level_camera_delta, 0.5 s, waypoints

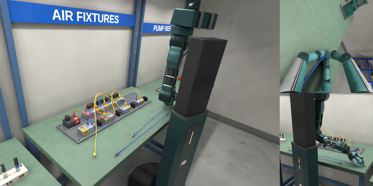R 385 712 1422, 48 56 67, 87 -42 -28, 5, tips 0 -14 151, 4 2 148, -13 7 151. Base. Camera 730, 5 41 91, 99 -12 0

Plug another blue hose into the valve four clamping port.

R500467501500500500501t500501499i505503502m502499499 B500500500
